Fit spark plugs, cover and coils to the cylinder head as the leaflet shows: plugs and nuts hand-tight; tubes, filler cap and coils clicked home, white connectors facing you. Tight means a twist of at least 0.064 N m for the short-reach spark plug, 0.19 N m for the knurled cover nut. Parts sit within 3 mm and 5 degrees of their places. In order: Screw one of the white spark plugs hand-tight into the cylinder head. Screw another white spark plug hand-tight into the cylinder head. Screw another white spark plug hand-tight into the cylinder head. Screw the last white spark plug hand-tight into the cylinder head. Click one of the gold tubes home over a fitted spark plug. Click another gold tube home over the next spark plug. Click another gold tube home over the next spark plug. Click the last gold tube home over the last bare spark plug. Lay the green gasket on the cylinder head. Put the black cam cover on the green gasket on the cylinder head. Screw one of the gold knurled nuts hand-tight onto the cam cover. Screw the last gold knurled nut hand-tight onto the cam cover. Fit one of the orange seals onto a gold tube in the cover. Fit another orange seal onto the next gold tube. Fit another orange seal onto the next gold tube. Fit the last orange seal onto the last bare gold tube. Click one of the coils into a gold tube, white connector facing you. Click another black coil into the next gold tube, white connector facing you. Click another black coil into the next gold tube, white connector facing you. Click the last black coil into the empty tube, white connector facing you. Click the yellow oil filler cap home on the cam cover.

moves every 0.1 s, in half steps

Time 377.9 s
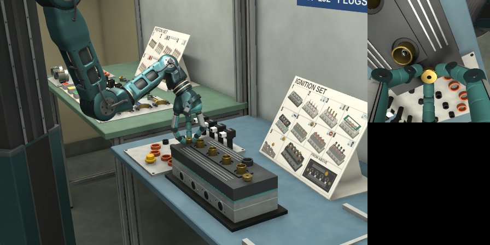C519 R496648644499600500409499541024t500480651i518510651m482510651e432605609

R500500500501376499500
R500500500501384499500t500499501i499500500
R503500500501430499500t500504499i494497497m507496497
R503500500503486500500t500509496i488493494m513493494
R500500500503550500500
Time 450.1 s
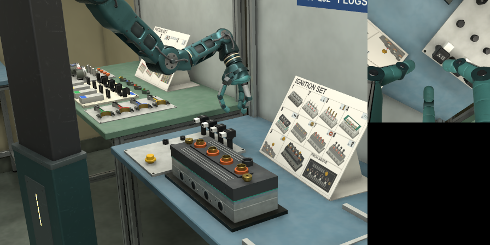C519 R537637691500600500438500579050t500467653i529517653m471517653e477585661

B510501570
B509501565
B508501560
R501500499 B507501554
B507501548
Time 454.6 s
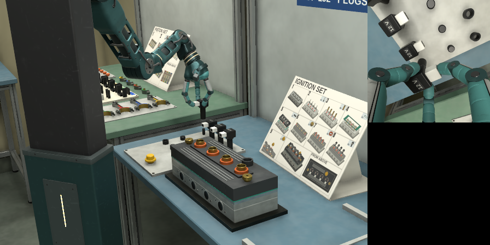C519 R505639720501600501415500552033t500475652i521512652m478513653e457592674

R500454383
R498468376500498500500
R498478373
R497482374
R495484373497500500500
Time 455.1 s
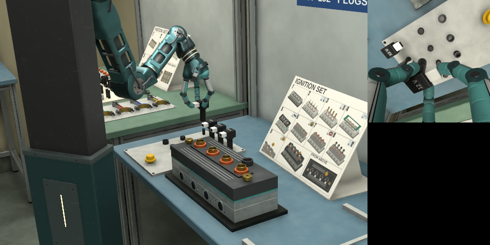C519 R504632688501600502414500552033t500475652i521512652m478513653e450602653

R495484373
R494482374497502500500
R493480376i488493495m515490493
R493480376499502501500m514490493
R493482376497502500500m514490493
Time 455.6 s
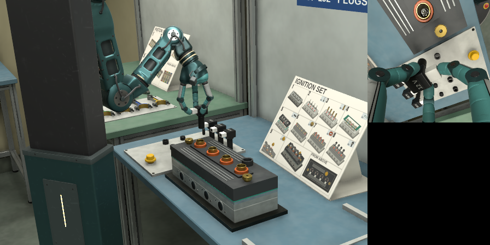C519 R502627655500600502415499553033t500475652i521512652m478513653e441606638

R491484377497502500500m514490493
R492490389497502500500m514490493
R493498414497502500500m514490493
R495506444m514490493
R499506475m514490493
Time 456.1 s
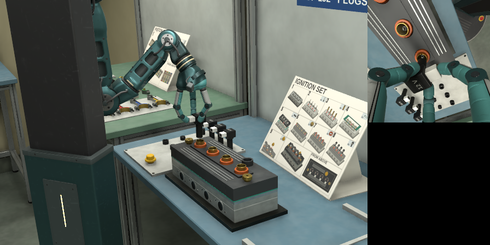C519 R500626633500600501416500554033t500475652i521512652m478513653e433607632

R500502494m514490493
Rm514490493
Rm514489493
Rm514489493
Rm514489493
R500512500m514489493
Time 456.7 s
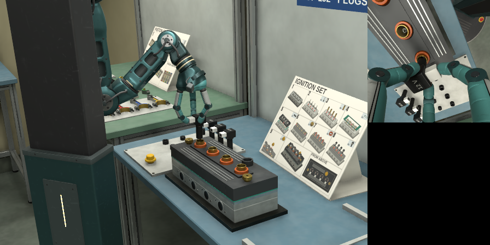C519 R500626633500600500416500554033t500475652i521512652m478513653e432607632

R500528500501500496500m514489493
R497544500m514489493
R497554500m514489493
R500548500m514489493
R500534500m514489493
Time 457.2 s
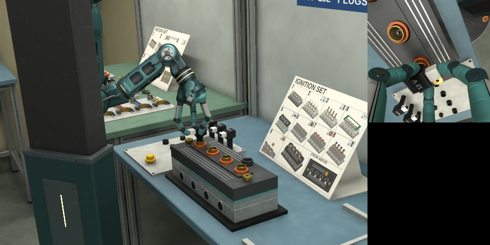C519 R500637633502600500416501554033t500475652i521512652m478513653e425607631

R500524500m514489493
R500520500m514489493
R500512500m514489493
Rm513489494
Rm513489493
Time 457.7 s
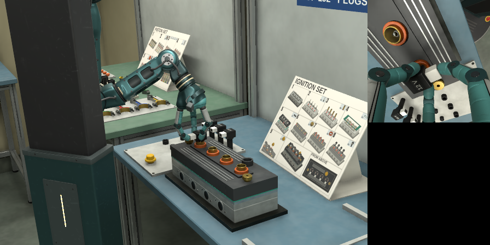C519 R500640633503600501416502554033t500475652i521512652m478513652e423606631

Rm513489493
Rm513489493
R500502500m513489494
R500494500m513489494
R500494500m513489493
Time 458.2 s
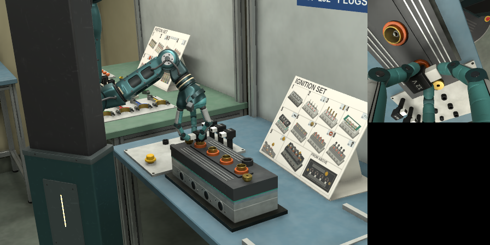C519 R500640633502600500416501554033t500475652i521512652m478513652e423606631

R500494500m514488493
Rm514488493
Rm514488493
R500496500t500511496i490494496m512489494
R500498500t500505498i495497498m506495498
R500500500t500499500i500500499m499500500
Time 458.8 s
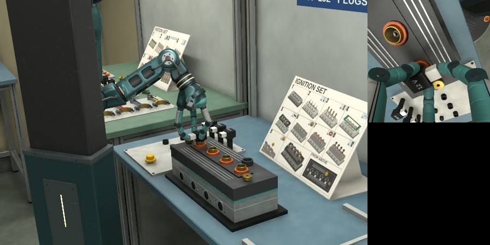C519 R500640633502600500416501554034t500475653i521512652m478513653e423606631

Rt500499500i501500500
Rt500498500i501501500m499501500
Rt500498500i502501500m498501500
Rt500496500i503502500m497502500
Rt500495500i506503500m495503499
hold
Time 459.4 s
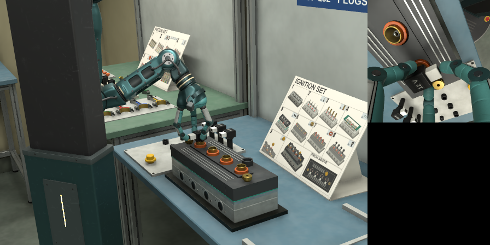C519 R500640633502600500416501554044t500469653i525515652m474515653e423606631

R500496500
R500476503t500499500
R502456513499500499500
R510452553
R516462597
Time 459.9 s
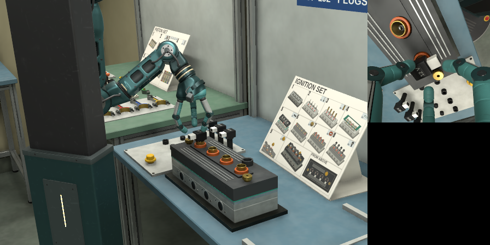C519 R501633637503600500416503554050t500467653i529517652m471517652e428607631

R521486624
R522512629
R520528631502500504500
R517532628
R517532625
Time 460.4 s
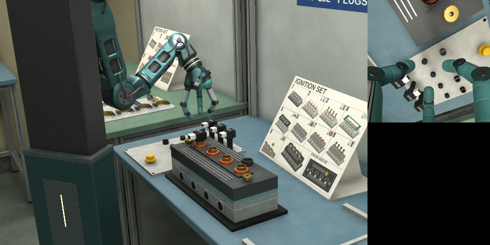C519 R506635670501600499416502554050t500467653i529517652m471517652e444606642

R517534625
R517534628503498503500
R517534628
R516534627
R514534620
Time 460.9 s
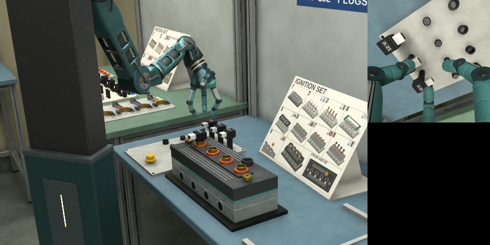C519 R511644703500600500415500553050t500467653i529517652m471517652e456598661

R512530593
R508524562501502501500
R502514530
hold
R501502499501500499500
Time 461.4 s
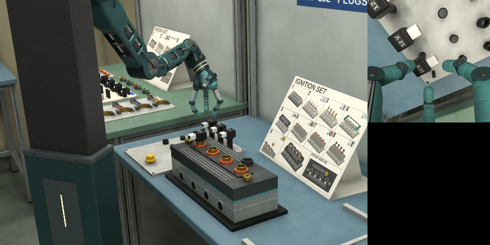C519 R513649717499600500416500554050t500467653i529517652m471517652e461592673

hold
hold
R500500500
hold
R500508500
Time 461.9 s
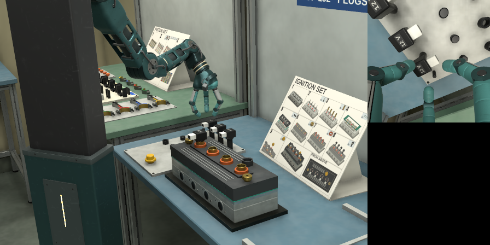C519 R513649717500600500416500554050t500467653i529517652m471517652e460592672

R500520500
R500532500
R499540501
R499542501t500506499i496498500m504498500
R500536500
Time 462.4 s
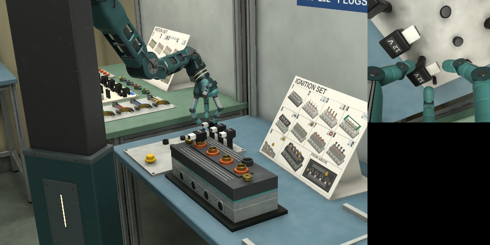C519 R513658717500600500416500554048t500468653i528516652m471516652e461591673

R500524500t500505500i496498500
Rt500504500i496498500m504498500
Rt500504500i496498500m504498500
Rt500505500i496498500
Rt500501500i499500500m501500500
Rt500504498i494497497m506497497
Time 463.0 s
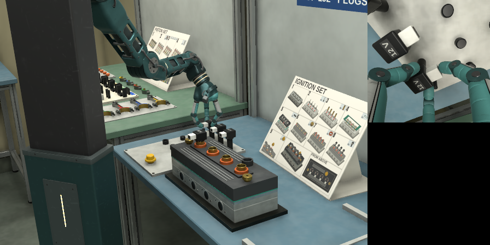C519 R513661717500600500416500554037t500475653i523513653m476514653e461591673

Rt500508496i489494495m511493495
Rt500511496i486492494m514492494
Rt500510496i488493495
R501498501t500510496
hold
